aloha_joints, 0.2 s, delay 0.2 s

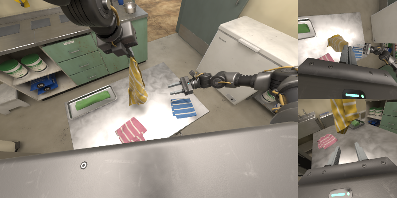R joints 67 54 -108 92 -4 44 50, 480 -189 987, 0 96 -29, 100 1 0, 45. L joints 127 15 -98 122 -65 2 21, 478 31 1269, 42 -28 -86, -6 -96 27, 2. Torso joints 856. Base. Head -7 60. Camera 116 2 1536, 49 -7 -87, -12 -99 1
[2.216, 0.263, -1.709, 2.133, -1.135, 0.030, 0.374, 0.02, 1.163, 0.945, -1.883, 1.604, -0.069, 0.763, 0.870, 0.41, 0.856, 0.000, 0.000, 0.000, -0.122, 1.050]

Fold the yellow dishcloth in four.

[2.221, 0.273, -1.712, 2.143, -1.132, 0.030, 0.097, 0.01, 1.075, 0.926, -1.825, 1.561, 0.019, 0.834, 0.895, 0.41, 0.856, 0.000, 0.000, 0.000, -0.121, 1.050]
